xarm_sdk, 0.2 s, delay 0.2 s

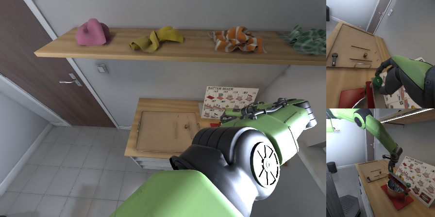R 121 -658 194, -1 1 -100, 98 21 0, 11, tips 0 29 124, 31 65 125, 6 45 69, -10 41 61. Base. Head -41 53. Camera 107 -50 875, 46 -40 -80, -65 -76 0
arm.set_servo_cartesian([121.3, -658.1, 193.8, -179.8, -0.6, 102.2])
arm.set_gripper_position(99)
arm.move_thumb(-0.1, 28.7, 124.2)
arm.move_index(30.8, 65.0, 125.5)
arm.move_middle(6.1, 44.6, 68.9)
arm.move_ring(-9.9, 41.0, 61.2)
base.move(0.0, 0.0, 0.0)
head.move(-40.8, 52.7)

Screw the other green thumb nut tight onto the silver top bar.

arm.set_servo_cartesian([121.2, -657.8, 194.1, -179.8, -0.5, 102.2])
arm.set_gripper_position(0)
arm.move_thumb(12.6, 43.4, 123.1)
arm.move_index(23.1, 47.0, 120.4)
arm.move_middle(6.1, 44.6, 68.1)
arm.move_ring(-9.9, 41.0, 61.3)
